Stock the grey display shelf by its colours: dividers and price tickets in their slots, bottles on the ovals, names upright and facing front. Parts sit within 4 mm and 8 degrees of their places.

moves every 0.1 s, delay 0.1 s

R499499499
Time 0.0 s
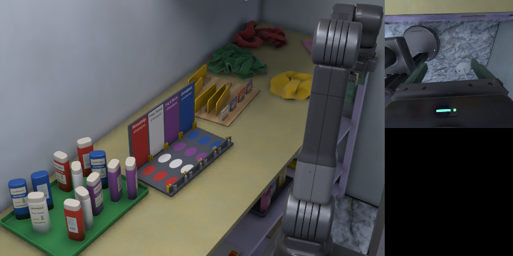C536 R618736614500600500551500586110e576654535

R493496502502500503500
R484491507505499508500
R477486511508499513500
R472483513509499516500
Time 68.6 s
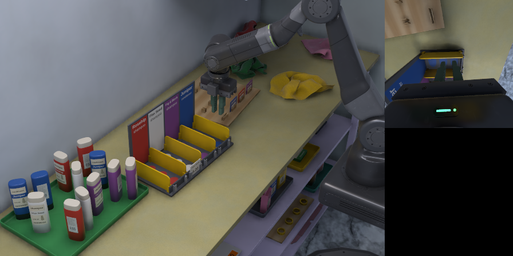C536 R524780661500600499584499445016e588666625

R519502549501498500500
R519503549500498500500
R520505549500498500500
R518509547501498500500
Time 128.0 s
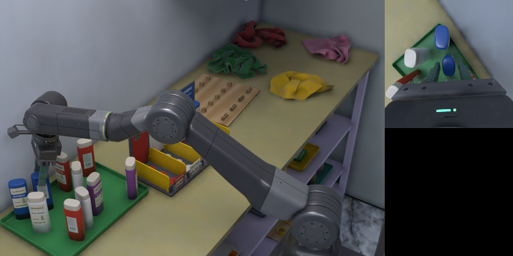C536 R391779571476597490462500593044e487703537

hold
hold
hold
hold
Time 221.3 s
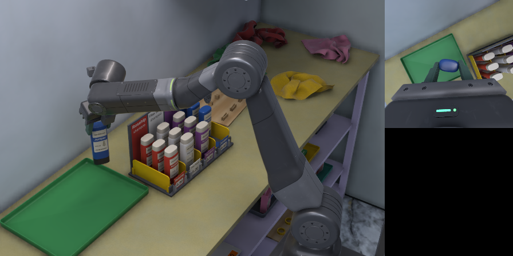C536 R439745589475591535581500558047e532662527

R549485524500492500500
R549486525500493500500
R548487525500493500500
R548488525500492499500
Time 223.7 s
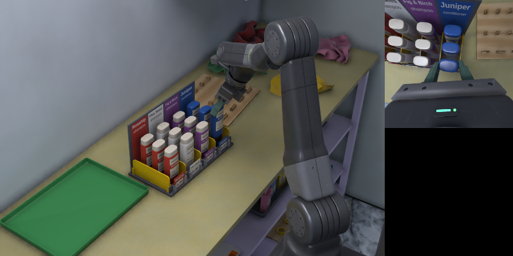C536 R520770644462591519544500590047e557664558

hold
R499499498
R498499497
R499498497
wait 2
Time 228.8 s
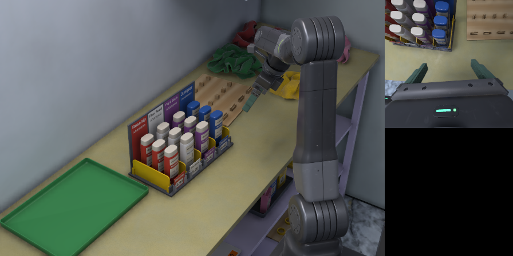C536 R547757639462591519544500590110e569658547

done
